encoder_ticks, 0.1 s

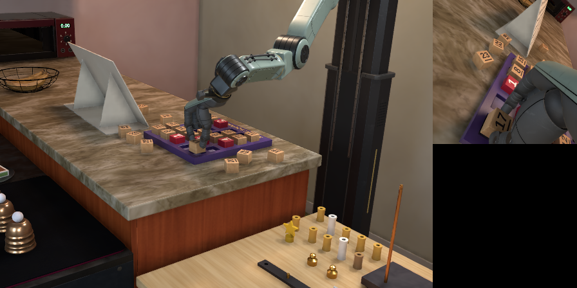R joints -18 44 51 -37 -105 102, 719 73 63, 0 -1 -100, -1 -100 1, 18, tips 20 31 149, 20 82 150, 8 53 78, -13 51 70. Torso joints 805. Base. Camera 1623 1278 585, -59 -73 -33, -78 62 4
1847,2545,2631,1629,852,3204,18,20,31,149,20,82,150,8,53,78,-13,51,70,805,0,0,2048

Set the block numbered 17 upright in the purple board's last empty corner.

1846,2549,2617,1631,859,3210,2,20,37,148,20,75,149,8,53,78,-13,51,70,805,0,0,2048
